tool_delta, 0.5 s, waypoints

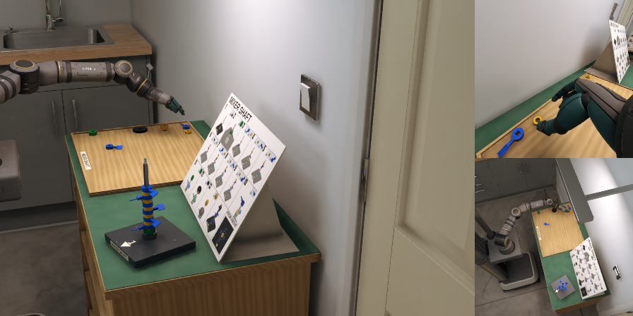R -201 665 2036, 49 76 43, 66 -1 -75, 30, tips 13 10 104, 13 68 105, 5 36 62. Base. Camera 760, 0 38 93, 100 0 0

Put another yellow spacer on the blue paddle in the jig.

R496483547507503494499t500500500i500500500m500500500 B500500500
